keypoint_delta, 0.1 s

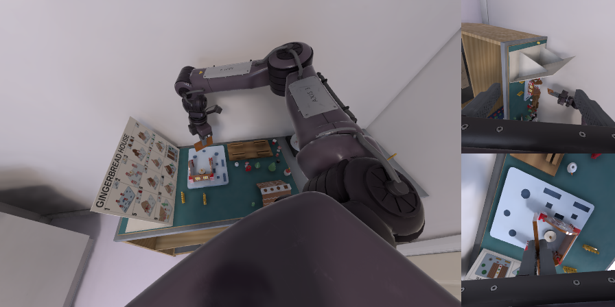R -122 520 472, 0 100 0, 59 0 -81, 4. L -474 350 -180, 3 50 87, -10 -86 50, 110. Base. Head -38 52. Camera 714, 0 79 61, 100 0 0

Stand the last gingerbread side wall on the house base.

R482506494507500499492500502 L500500500501499500500500501 B500500500
